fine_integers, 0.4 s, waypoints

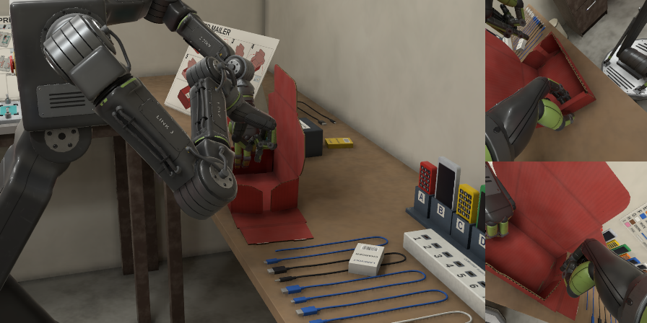R 410 -66 926, 4 -1 -100, 100 0 4, 0, tips 21 44 80, 17 48 125, 7 44 74, -10 40 66, -22 39 60. L 431 145 843, 1 16 -99, 8 98 16, 22, tips 14 -28 124, 23 -65 125, 6 -65 125, -10 -41 61, -22 -40 57. Base. Camera -49 -1480 1471, 27 90 -35, 96 -29 -1
40968,-6569,92629,21995,21902,306,0,2119,4425,8046,1742,4783,12457,659,4396,7439,-985,4008,6583,-2226,3910,5962,43112,14534,84308,1248,31239,2550,2231,1444,-2760,12395,2330,-6509,12505,590,-6473,12500,-1011,-4093,6073,-2208,-3967,5670,0,0,0

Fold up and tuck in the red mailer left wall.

41522,-9035,92654,22199,22233,-280,0,2095,4409,8061,1695,4727,12386,637,4396,7514,-987,4009,6573,-2228,3875,5988,43082,14593,84197,1253,31259,2548,2290,1460,-2824,12381,2314,-6564,12514,635,-6582,12534,-1012,-3993,6773,-2165,-3952,5812,-1,-9,-1
